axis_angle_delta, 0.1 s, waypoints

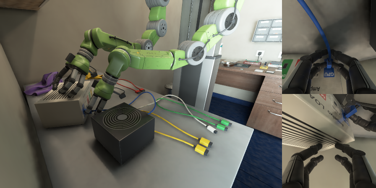R 693 -131 141, 71 13 -69, -18 98 0, 32, tips 19 -24 146, 18 23 146, -18 24 147, -18 -24 146. L 623 -76 38, 49 -26 -83, 54 84 5, 1, tips 19 8 146, 18 -8 146, -18 -11 143, -18 12 144. Base. Camera 785 400 325, -62 -67 -41, -72 69 -2

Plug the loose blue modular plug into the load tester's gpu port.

right position: -0.3 0.0 -1.3; rotation: 0.00 0.96 0.29 1.3; gripper: 3.8; thumb: 0.1 0.1 0.1; index: 0.0 0.7 0.1; middle: 0.0 -0.1 0.0; ring: 0.0 0.0 0.1
left position: 0.4 -0.2 0.1; rotation: -0.63 -0.75 -0.17 0.9; gripper: 0.1; index: 0.0 0.0 0.0; middle: 0.0 1.6 -0.8; ring: 0.0 -1.7 -0.8
base: 0.0 0.0 0.0
